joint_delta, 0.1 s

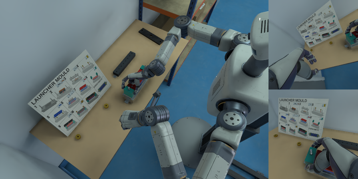R joints 80 22 -97 105 31 -60 124, 563 81 104, 10 57 -82, 98 -19 -1, 66, tips 15 6 125, 24 87 126, 7 88 126, -10 41 64, -22 40 58. L joints 73 81 -56 133 69 -84 55, 449 320 243, -1 0 -100, -100 -9 1, 23, tips 14 -28 125, 24 -65 125, 6 -66 126, -10 -40 66, -22 -39 60. Torso joints 667. Base. Camera 324 591 1045, 19 -48 -86, -93 -37 0

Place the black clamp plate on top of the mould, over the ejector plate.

R504501502502505497498501t500500500i500501500m500501500r500500501l501500502 L500500500500500500500501t500501499i500500500m500500499r500500500l500500499
